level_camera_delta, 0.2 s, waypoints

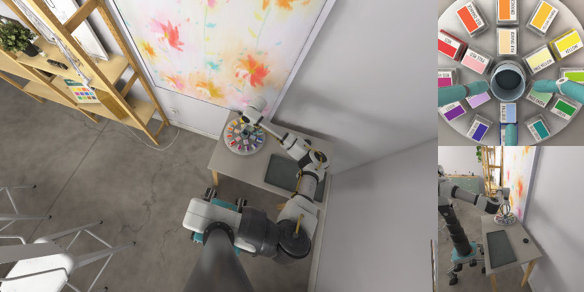R 188 1047 508, 0 100 0, 81 0 59, 65, tips 0 -39 199, 34 19 199, -33 19 199. Base. Camera 1128, 0 93 36, 100 0 0

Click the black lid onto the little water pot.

R600498487500500500501t500500500i500500500m500500500 B500500500
